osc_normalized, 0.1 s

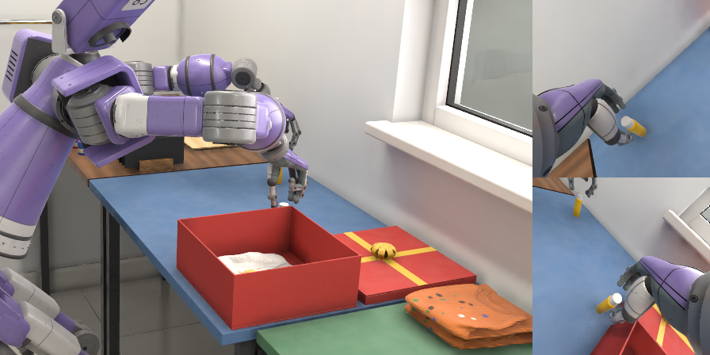R 508 -192 107, 0 0 -100, 94 33 0, 48, tips 15 16 124, 23 78 125, 6 78 125, -10 40 66. L 697 192 111, 0 0 -100, -98 21 0, 48, tips 14 -15 124, 24 -78 125, 6 -78 125, -10 -40 66. Base. Camera -369 -1756 753, 44 84 -32, 89 -45 6

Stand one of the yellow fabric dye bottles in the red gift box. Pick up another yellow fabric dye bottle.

[0.002, 0.002, -0.029, 0.000, 0.000, 0.000, 0.01, 0.000, 0.000, 0.000, 0.000, 0.000, 0.000, 0.000, 0.000, 0.000, 0.000, 0.000, 0.000, 0.000, -0.001, -0.028, 0.000, 0.000, 0.000, 0.00, 0.000, 0.000, 0.000, 0.000, 0.000, 0.000, 0.000, 0.000, 0.000, 0.000, 0.000, 0.000, 0.000, 0.000, 0.000]
